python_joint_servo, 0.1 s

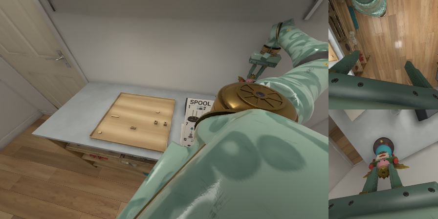R joints 93 121 -83 55 -132 116 159, 5 -799 267, -1 0 -100, 99 12 -1, 25. L joints 136 61 -109 125 154 -115 99, 349 264 376, 0 0 -100, 0 100 0, 110. Torso joints 385. Base. Head -55 48. Camera 95 -65 600, 38 -55 -74, -82 -57 0
right.servo_j([1.629, 2.112, -1.453, 0.964, -2.300, 2.033, 2.767])
right.gripper.move(0.025)
left.servo_j([2.379, 1.069, -1.907, 2.178, 2.685, -2.005, 1.730])
left.gripper.move(0.110)
torso.move(0.385)
base.move(0.000, 0.000, 0.000)
head.move(-0.959, 0.839)

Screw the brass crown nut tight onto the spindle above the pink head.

right.servo_j([1.643, 2.110, -1.451, 0.965, -2.322, 2.045, 2.813])
right.gripper.move(0.000)
left.servo_j([2.375, 1.070, -1.907, 2.179, 2.680, -2.003, 1.729])
torso.move(0.386)
